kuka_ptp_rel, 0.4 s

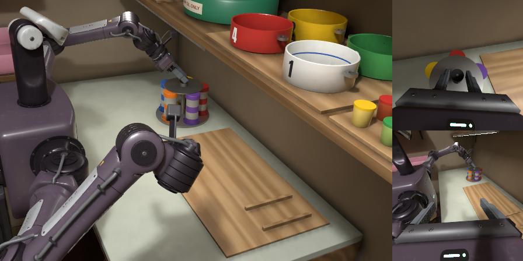R joints 88 118 -41 116 -79 87 -124, 253 -320 327, 21 91 -36, 98 -22 0, 110. L joints 127 70 -111 96 -58 6 -76, 624 342 162, 67 -21 -71, -30 -95 0, 39. Torso joints 529. Base. Camera -54 -1059 827, 41 77 -50, 90 -44 5

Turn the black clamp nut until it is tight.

R: PTP_REL {A1 0.03, A2 -0.10, A3 0.27, A4 -0.04, A5 -0.08, A6 0.03, A7 0.20}
L: PTP_REL {A1 0.56, A2 -17.29, A3 -1.72, A4 0.40, A5 -19.13, A6 -21.50, A7 50.18}
SET_torso({t1 -1.0})
